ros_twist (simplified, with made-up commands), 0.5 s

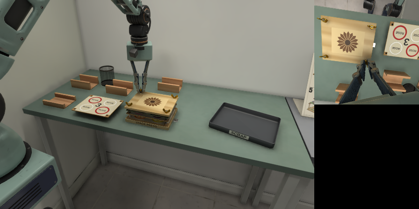R 585 -53 98, 0 0 -100, -49 87 0, 11. Base. Camera -114 -443 478, 79 35 -51, 41 -91 1

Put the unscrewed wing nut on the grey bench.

twist: {linear: {x: 0.000, y: -0.011, z: 0.026}, angular: {x: 0.00, y: 0.00, z: -0.03}}
gripper: {position: 0.000}
cmd_vel: {linear: {x: 0.000, y: 0.000}, angular: {z: 0.000}}
